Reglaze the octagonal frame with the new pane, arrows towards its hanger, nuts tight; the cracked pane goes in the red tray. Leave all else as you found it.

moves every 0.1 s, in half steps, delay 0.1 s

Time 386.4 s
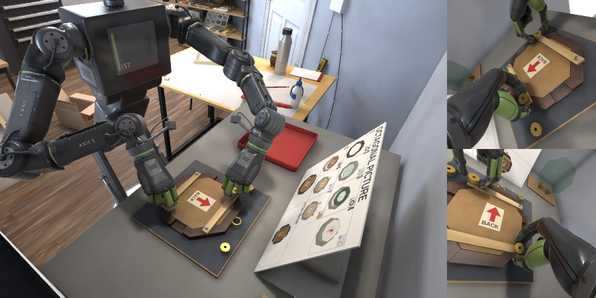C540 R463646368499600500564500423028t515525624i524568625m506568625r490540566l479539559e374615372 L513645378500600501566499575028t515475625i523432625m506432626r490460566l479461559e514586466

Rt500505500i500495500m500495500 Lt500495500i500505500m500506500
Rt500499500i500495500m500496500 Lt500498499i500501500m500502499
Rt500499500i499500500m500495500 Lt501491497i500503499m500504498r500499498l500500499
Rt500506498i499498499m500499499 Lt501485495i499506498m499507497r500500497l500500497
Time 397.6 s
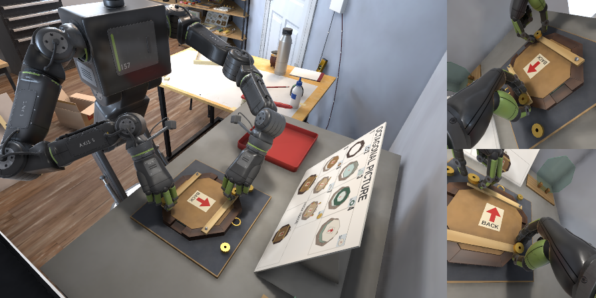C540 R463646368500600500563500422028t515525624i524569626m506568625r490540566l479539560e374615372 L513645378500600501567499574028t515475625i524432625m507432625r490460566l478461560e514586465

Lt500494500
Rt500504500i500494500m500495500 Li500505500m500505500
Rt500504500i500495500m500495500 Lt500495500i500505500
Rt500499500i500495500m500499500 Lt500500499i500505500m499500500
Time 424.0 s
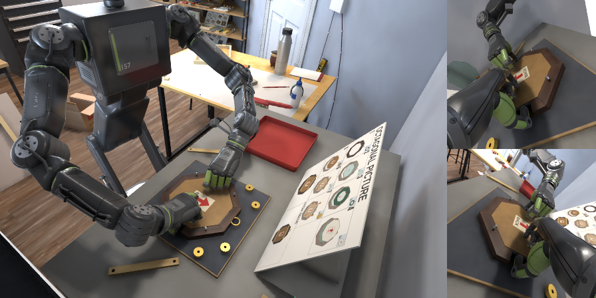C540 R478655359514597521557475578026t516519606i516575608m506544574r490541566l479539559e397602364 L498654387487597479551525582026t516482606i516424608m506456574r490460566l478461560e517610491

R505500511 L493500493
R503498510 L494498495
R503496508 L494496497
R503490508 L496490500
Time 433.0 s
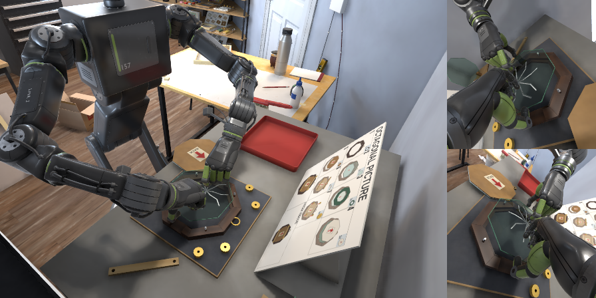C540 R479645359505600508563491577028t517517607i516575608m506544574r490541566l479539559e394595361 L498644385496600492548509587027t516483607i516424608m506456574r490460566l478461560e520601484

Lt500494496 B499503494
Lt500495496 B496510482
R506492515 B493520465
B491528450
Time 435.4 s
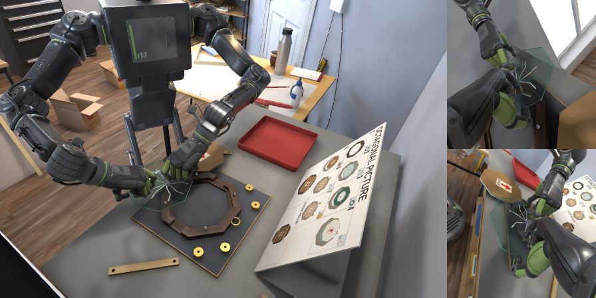C540 R444645371508600505588491547026t518519606i516575608m506544574r490541566l479539559e367595405 L473644388493600494578509562026t518481606i516424608m506456574r490460566l478461560e531601471

R541494533500502498500 L518490518498502502500t500498497
R559494547500504498500 L537490530498504502500
R574494558500504500500 L552492542500504502500
R583492567500504500500t499502497 L563494549500504502500
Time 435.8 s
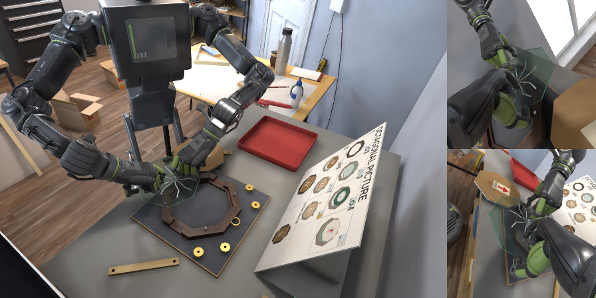C540 R451645376508600505588491546026t518519606i516575608m506544574r490541566l479539559e369597405 L480644393493600494579509561026t518482606i516424608m506456574r490460566l478461560e535601475

R589492572500506498500 L569494554500506502500
R591494574500506498500 L572494556500506502500
R589494572500506498500e551506497 L571492554500506502500
R589494572500506498500e555504498 L571494554500506500500
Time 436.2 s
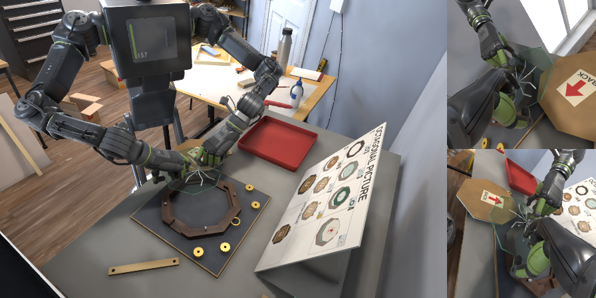C540 R468645388508600504590491542026t518518606i516575608m506544574r490541566l479539559e375599405 L497644404492600494581510558026t518482606i516424608m506456574r490460566l478461560e545601488

R589494572500506498500e560506500 L571494554500506500500
R589494572500506498500e564506503 L571494554500506502500
R589492570500506498500 L569492554500506502500
R589492572500506496500 L571494554500506500500e521480549
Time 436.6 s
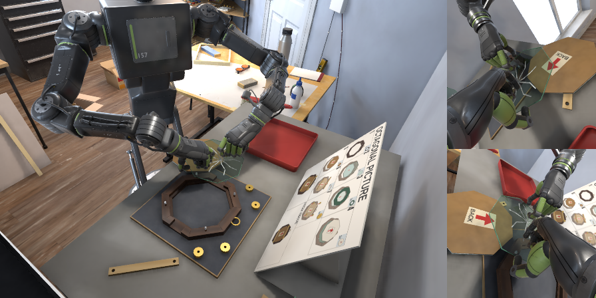C540 R485645401508600504592491539026t518518606i516575608m506544574r490541566l479539559e386600405 L515643416492600494584510554026t518482606i516424608m506456574r490460566l478461560e552599501

R587492572500506496500 L569494552500506500500
R587492572500506498500 L569494552500506502500
R589492572500506498500 L569496554502506502500
R587492570500506498500 L567496553502506500500
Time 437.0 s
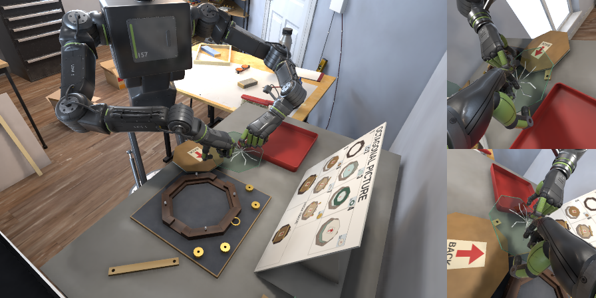C540 R503645414508600504593491535026t518518606i516575608m506544574r490541566l479539559e400601407 L533643428492600495586510551026t518482606i516424608m506456574r490460566l478461560e556595513

R587492572500508498500t500502498 L569496554500506500500
R585490571500508496500 L567494551500506502500
R587490572500506496500e585480533 L567494551500506502500
R585490570500506498500t500503497e585458531 L567496551500506500500e506484515
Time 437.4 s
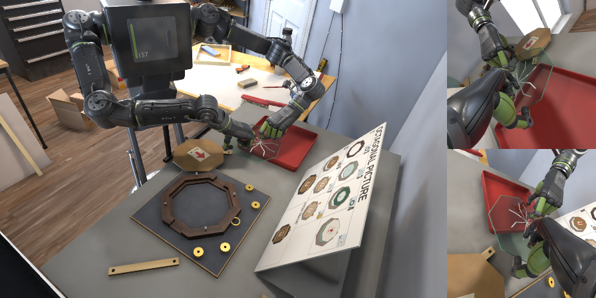C540 R520645427508600503595491531027t518517607i516575608m506544574r490541566l479539559e416601413 L550643439491600495588510547026t518482606i516424608m506456574r490460566l478461560e558592521

R585490570500506498500e586452537 L567496551500506500500e505484511
R581490567500506496500e583468549 L565494549500506500500e504488502
R576494562500506496500t500504497e578484561 L560498545500506500500t499498498e502494496
R557504550 L541508533500506500500
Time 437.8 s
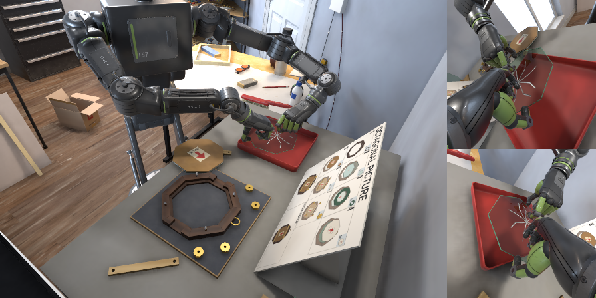C540 R536645439509600503596491527028t518517607i516575608m506544574r490541566l479539559e432594420 L567643451491600496589510544026t518482606i516424608m506456574r490460566l478461560e559589525

R538514536500504498500t500505496 L520518518
R520512520 L501516506t499497497
hold
hold
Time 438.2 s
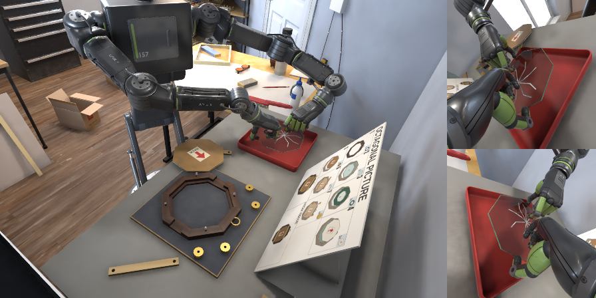C540 R543648444508600502596491526027t519518606i516575608m506544574r490541566l479539559e440594428 L574647455491600496590510542027t518483607i516424608m506456574r490460566l478461560e559589524

Lt500496497
hold
hold
Rt499504497e511490507
Re512480503
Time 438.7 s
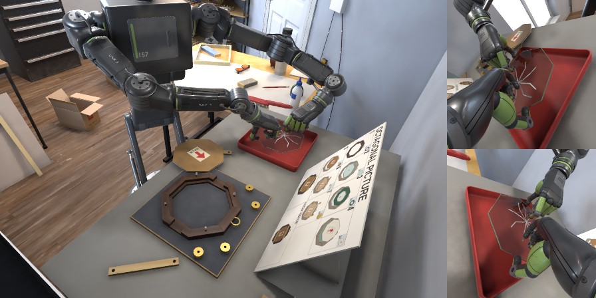C540 R543648444509600502596491526027t519518606i516575608m506544574r490541566l479539559e440594428 L573647455491600496590509542027t518483607i516424608m506456574r490460566l478461560e559589524

Re512478503 Lt500495496
R507500513 L488506499
R510516517 L492522501500502502500
R510530519502502498500 L492534501
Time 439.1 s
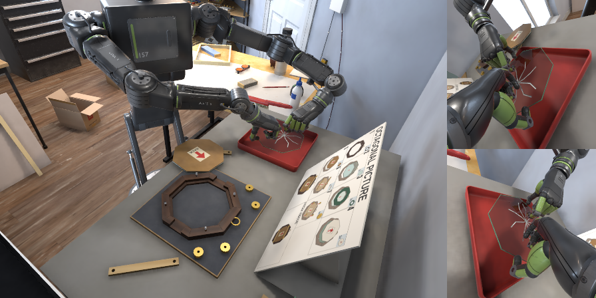C540 R543649444509600502596491526027t518518607i516575608m506544574r490541566l479539559e441591427 L574647455491600496590509542027t519482607i516424608m506456574r490460566l478461560e559590524

R508534515 L488538499
R505530511 L486536497
R505526511 L485532494
R505516509e514502522 L485520492t499496497
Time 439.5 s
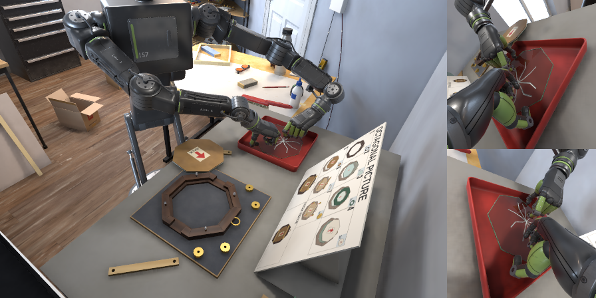C540 R544657445509600503596491525027t518518607i516575608m506544574r490541566l479539559e442596431 L575656456491600497590510541026t519482606i516424608m506456574r490460566l478461560e558593521

L485506494
hold
hold
Lt499496497
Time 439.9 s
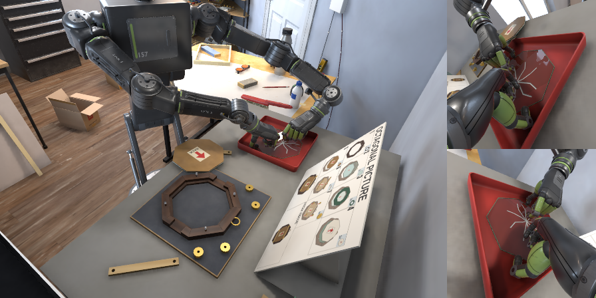C540 R543659445508600502596491525026t518518606i516575608m506544574r490541566l479539559e443596432 L574658457491600496590509542026t518482606i516424608m506456574r490460566l478461560e558594520

R501502508 L489502493
R497502508 L492502495
R495502506 L494502497
R494500503 L496502498
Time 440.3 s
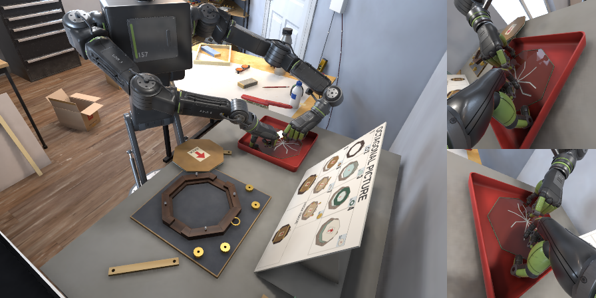C540 R543659445509600503596491525024t517520605i516576608m506544574r490541566l479539559e442596432 L575658457491600497590510542025t518480605i516424608m506456574r490460566l478461560e558594520

R490498503t501501499 L500498500
R486496500 L504494502t499500499
R488484499 L504484502t499501500
R492470499t499497501 L502468502t499504502
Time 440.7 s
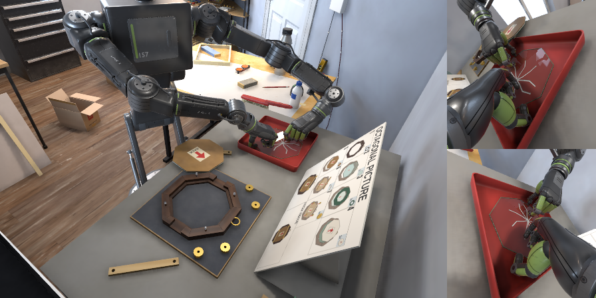C540 R541659445509600503596490525023t518522604i516576608m506544574r490541566l479539559e440596429 L576658457490599496591511541022t517477604i516424608m506456574r490460566l478461560e557594519

R496444502t498497502 L498444502
R496430502t498497502 L498430504
R496448502 L498448504
R496480502
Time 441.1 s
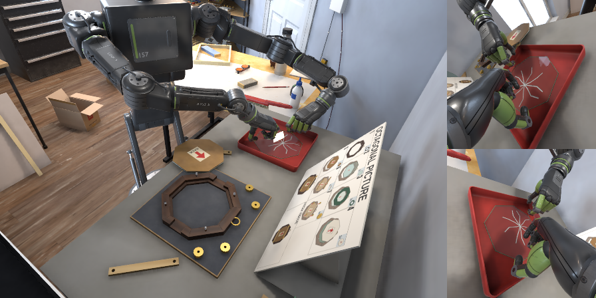C540 R541648445510599503596490525026t516519606i516576608m506544574r490541566l479539559e439591425 L577647457491599496591510541026t517481606i516424608m506456574r490460566l478461560e559591522

L496496500
hold
hold
hold
